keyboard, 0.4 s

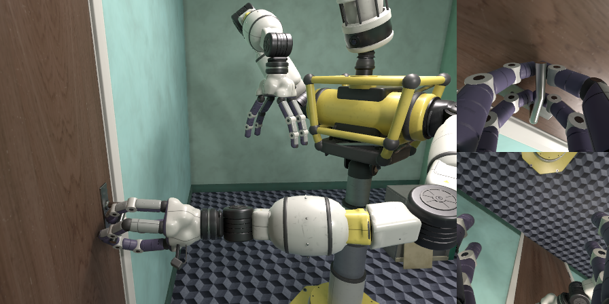R 179 244 1102, 0 100 0, 67 0 -74, 202, tips 29 -117 235, 29 116 235, -29 116 235, -29 -116 235. L -312 394 677, -100 1 -4, 2 -84 -54, 0, tips 29 16 234, 29 -3 230, -29 -9 233, -29 10 233. Camera 1377, 0 27 96, 100 1 0

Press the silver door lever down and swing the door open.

L> d7 f10 w10 i10 e1 thumb 0 17 8 index 0 -22 12 middle 0 -23 12 ring 0 23 12
